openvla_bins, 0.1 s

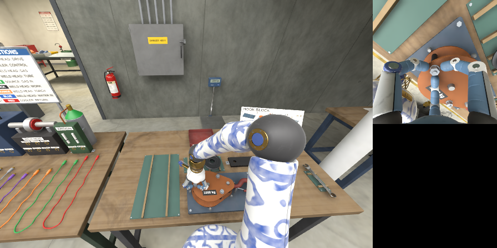R 45 319 706, -1 80 60, 90 -26 35, 26, tips 0 -21 133, 18 10 133, -18 11 133. Base. Camera 745, 0 -80 -60

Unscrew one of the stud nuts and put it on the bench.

128 128 129 128 164 154 46 128 128 128 128 128 128 128 128 128 128 128 128
